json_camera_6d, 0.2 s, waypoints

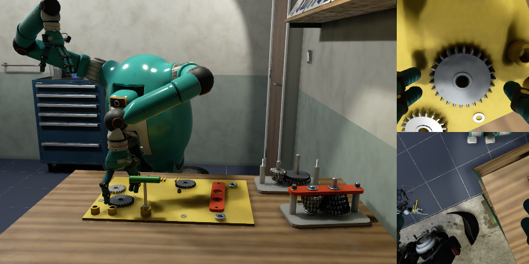R -563 -249 1406, -1 97 24, 90 11 -43, 126, tips 0 -75 146, 12 74 147, -12 74 147. L -246 194 1127, 0 97 24, -60 19 -77, 91, tips 0 54 146, 12 -53 147, -12 -53 147. Base. Camera 507, 1 -97 -24
{"right": {"position": [-0.563, -0.249, 1.406], "rotation": [0.440, -0.214, 0.872, 0.898, 0.112, -0.425], "gripper": 0.126, "thumb": [0.000, -0.075, 0.146], "index": [0.012, 0.074, 0.147], "middle": [-0.012, 0.074, 0.147]}, "left": {"position": [-0.246, 0.194, 1.127], "rotation": [0.797, 0.144, -0.586, -0.604, 0.194, -0.773], "gripper": 0.091, "thumb": [0.000, 0.054, 0.146], "index": [0.012, -0.053, 0.147], "middle": [-0.012, -0.053, 0.147]}, "base": [0.000, 0.000, 0.000]}

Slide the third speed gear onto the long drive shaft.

{"right": {"position": [-0.563, -0.249, 1.406], "rotation": [0.440, -0.215, 0.872, 0.898, 0.112, -0.425], "gripper": 0.126, "thumb": [0.000, -0.075, 0.146], "index": [0.012, 0.074, 0.147], "middle": [-0.012, 0.074, 0.147]}, "left": {"position": [-0.245, 0.208, 1.131], "rotation": [0.798, 0.142, -0.585, -0.602, 0.196, -0.774], "gripper": 0.091, "thumb": [0.000, 0.054, 0.146], "index": [0.012, -0.054, 0.146], "middle": [-0.012, -0.054, 0.147]}, "base": [0.000, 0.000, 0.000]}
